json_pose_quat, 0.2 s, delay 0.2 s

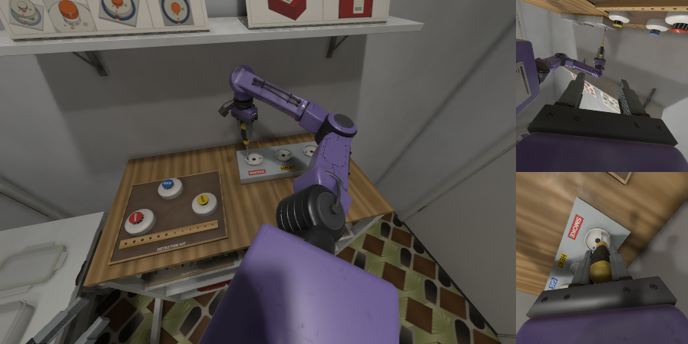R 406 -571 210, 0 0 -100, 98 -19 0, 30. L 396 80 194, 0 -100 -6, 100 0 -1, 60. Base. Head -62 49. Camera 86 -70 648, 30 -58 -76, -89 -46 0
{"right": {"position": [0.406, -0.571, 0.210], "rotation": [0.001, 0.773, 0.635, 0.001], "gripper": 0.030}, "left": {"position": [0.396, 0.080, 0.194], "rotation": [0.485, 0.512, 0.516, -0.486], "gripper": 0.060}, "base": [0.000, 0.000, 0.000], "head": [-1.091, 0.856]}

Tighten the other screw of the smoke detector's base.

{"right": {"position": [0.401, -0.573, 0.211], "rotation": [0.001, 0.404, 0.915, 0.001], "gripper": 0.020}, "left": {"position": [0.396, 0.081, 0.194]}}
